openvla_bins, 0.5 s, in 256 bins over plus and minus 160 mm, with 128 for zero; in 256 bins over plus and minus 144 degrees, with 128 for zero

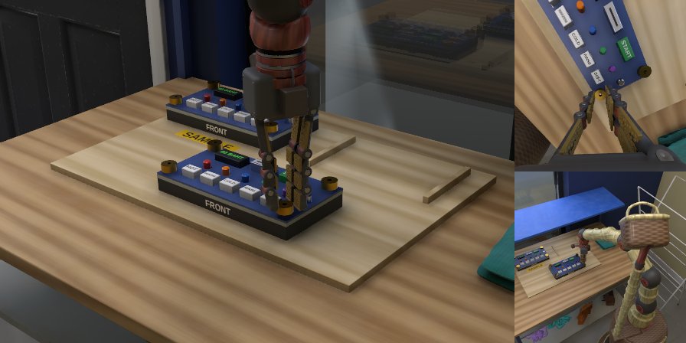R 37 30 1143, 4 91 42, 92 -19 33, 22. Base. Camera 589, -3 -91 -42

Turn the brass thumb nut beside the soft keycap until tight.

128 128 128 129 155 140 72 128 128 128
